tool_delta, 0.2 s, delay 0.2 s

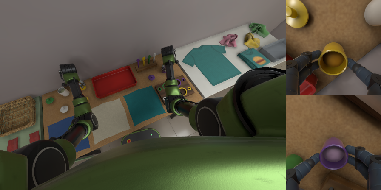R 201 736 605, 0 100 0, -52 0 -86, 47, tips 0 -33 145, 12 32 147, -12 32 147. L -510 738 431, 0 100 0, -90 0 44, 47, tips 0 33 145, 12 -32 147, -12 -31 146. Base. Camera 795, 0 91 42, 100 0 0

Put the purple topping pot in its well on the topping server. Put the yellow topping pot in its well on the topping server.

R504501464500500500485t500516496i500488497m500488497 L500500500500500500485t500485496i500513497m500513497 B500500500
